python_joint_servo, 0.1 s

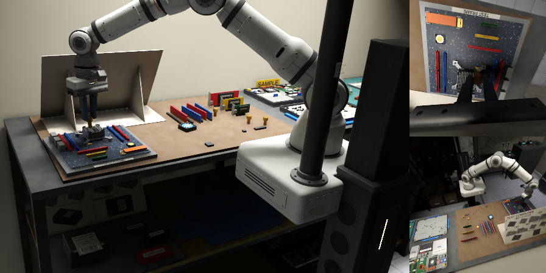R joints -51 50 69 0 61 -145, 480 525 980, 0 0 -100, -29 96 -1, 18. Torso joints 554. Base. Camera -696 832 1430, 78 -48 -39, -50 -86 6
arm.servo_j([-0.897, 0.874, 1.207, -0.007, 1.061, -2.536])
arm.gripper.move(0.018)
torso.move(0.554)
base.move(0.000, 0.000, 0.000)

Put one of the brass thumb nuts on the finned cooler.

arm.servo_j([-0.911, 0.915, 1.175, 0.002, 1.047, -2.553])
arm.gripper.move(0.013)
